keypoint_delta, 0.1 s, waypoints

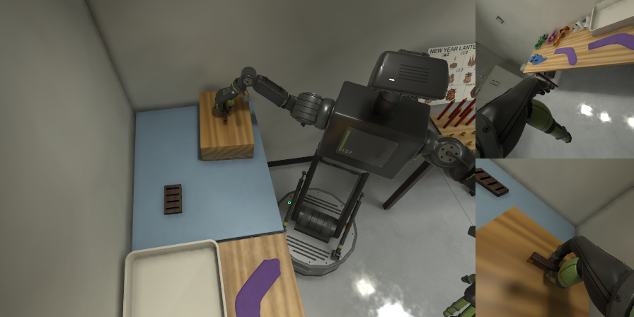R -64 1081 966, -3 100 1, -100 -2 -7, 13, tips 15 29 124, 21 57 125, 7 57 125, -10 43 56, -22 42 51. L 592 892 135, 1 100 0, 65 -1 76, 96, tips 15 12 123, 21 -106 124, 4 -106 125, -13 -107 122, -28 -104 102. Base. Camera 1236, 0 84 54, 100 0 0

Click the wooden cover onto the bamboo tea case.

R500494501554501502451500494t500475500i501530500m499531500r500498506l500499504 L500500500500500500500500500 B500500500
